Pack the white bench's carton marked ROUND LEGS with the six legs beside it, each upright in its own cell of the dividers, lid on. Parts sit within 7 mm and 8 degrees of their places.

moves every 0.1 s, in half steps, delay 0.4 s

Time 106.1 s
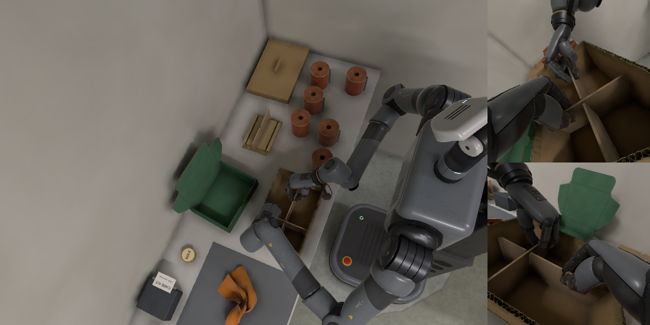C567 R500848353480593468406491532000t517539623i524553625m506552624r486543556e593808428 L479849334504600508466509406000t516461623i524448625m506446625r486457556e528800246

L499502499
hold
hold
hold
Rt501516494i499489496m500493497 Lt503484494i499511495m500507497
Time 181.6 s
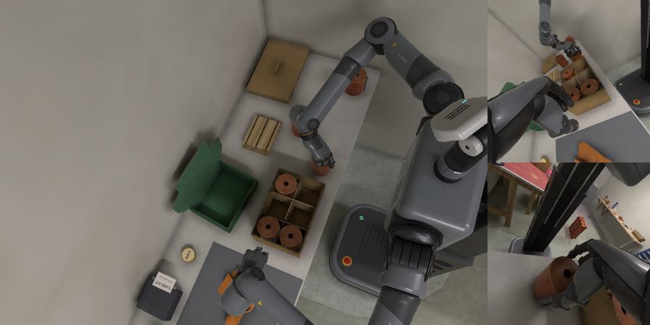C567 R527842390501600498554498416052t517501624i528593625m506544575r487540566e572750452 L469806285500600500478500403026t516475624i525432625m506432625r487460567e536759218

Rm500500497
Rt503520500i498479499m500500497r500500497
hold
Rm500500497r500501497
R500494500
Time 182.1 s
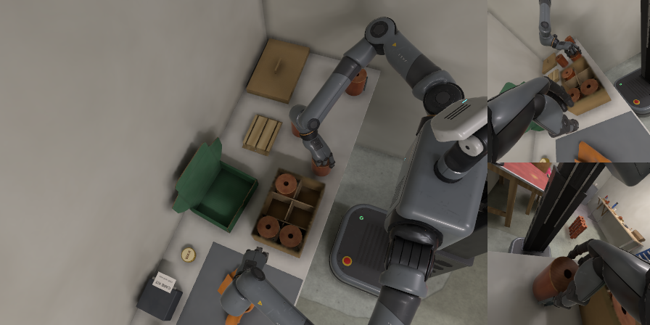C567 R527842389501600498554498416049t515502624i528592625m506544570r487540561e572750452 L469806285500600500478500403026t516475624i525432625m506432625r487460567e536759218

R500486500
R500466500t504520500m500501498r500501498
R500442500
R501418499e516458507
R501404499e517448506
R500402494e514452503
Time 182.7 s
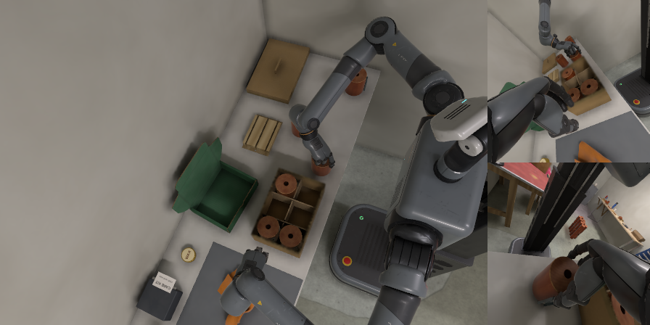C567 R527840390502600498554498416049t515502624i528591625m506544566r487541558e573749452 L469806285500600500478500403026t516475624i525432625m506432625r487460567e536759218

R497410489500502500500
R489428472500508500500
R479448451499514499500
R467470431499518499500
R462486417500522500500e446496472
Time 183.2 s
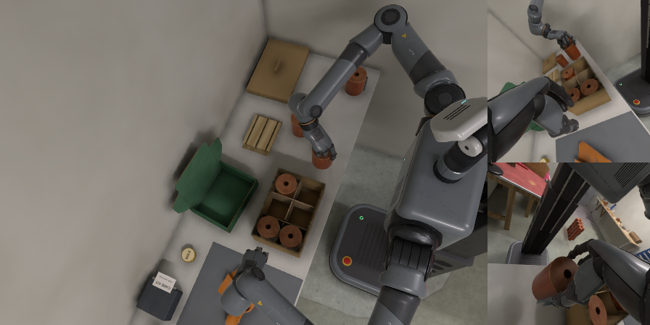C567 R526815388501600499553498416050t517502624i528591625m506545564r486542556e578737454 L469806285500600500478500403026t516475624i525432625m506432625r487460567e536759218

R459494411500524500500e441496466
R460496410500524500500e445496465
R466502424499520501500e452500466
R474508441499516501500e465502473
R484512465499512501500e476506482
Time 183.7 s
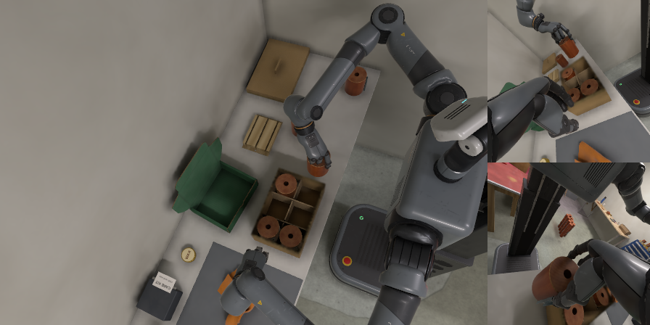C567 R518808372501600499540498408050t517502624i528591625m506545564r486542556e567735448 L469806285500600500478500403026t516475624i525432625m506432625r487460567e536759218

R493514484e489506492
R497508497
R500502500
hold
hold
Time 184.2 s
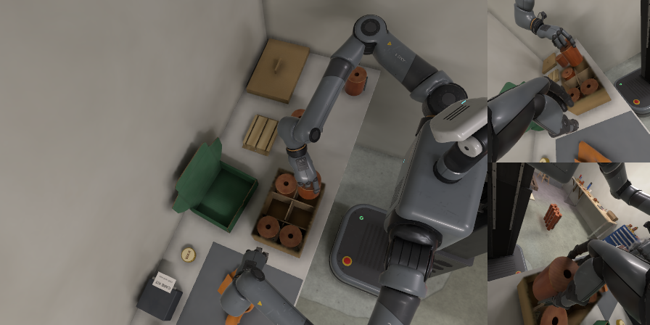C567 R511810356501600499526499403050t517502624i528591625m506545564r486542556e558736442 L469806285500600500478500403026t516475624i525432625m506432625r487460567e536759218

hold
R501512501
R504522501500498503500
R504524501
R504520501
